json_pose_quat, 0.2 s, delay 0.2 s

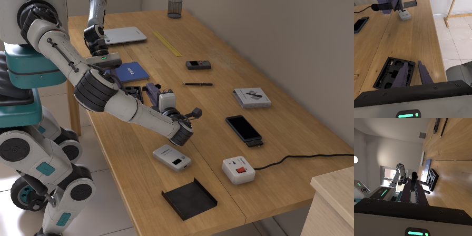R 373 -267 134, 0 100 1, 0 1 -100, 14. L 291 -112 23, 11 -70 -71, -99 -15 0, 34. Base. Camera -45 -1381 817, 35 75 -55, 92 -38 7
{"right": {"position": [0.373, -0.267, 0.134], "rotation": [0.709, -0.705, 0.000, -0.002], "gripper": 0.014}, "left": {"position": [0.291, -0.112, 0.023], "rotation": [0.249, 0.701, -0.601, 0.292], "gripper": 0.034}, "base": [0.000, 0.000, 0.000]}

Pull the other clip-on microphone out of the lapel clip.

{"right": {"gripper": 0.000}, "left": {"position": [0.290, -0.116, 0.045], "rotation": [0.238, 0.704, -0.610, 0.274]}}
